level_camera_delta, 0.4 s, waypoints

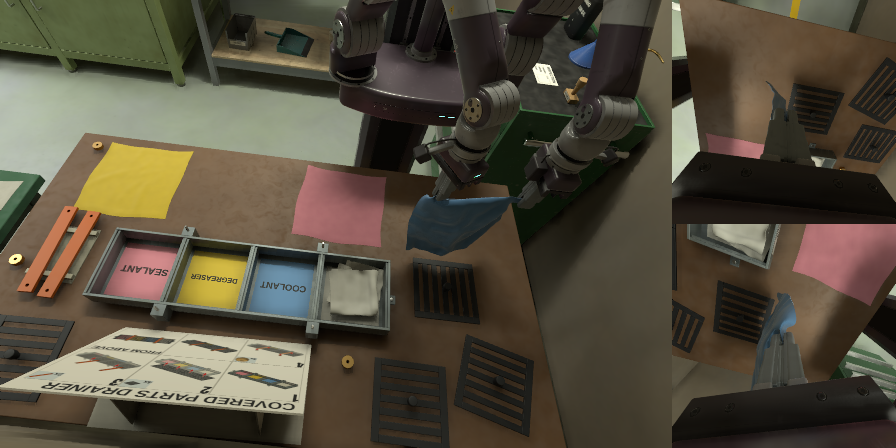R 270 553 435, 1 100 0, -41 1 91, 3. L 452 554 424, 0 100 -1, -8 -1 -100, 3. Base. Camera 812, 7 85 53, 100 -8 0

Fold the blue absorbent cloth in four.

R503517528500500500498 L504517529500500500501 B500500500
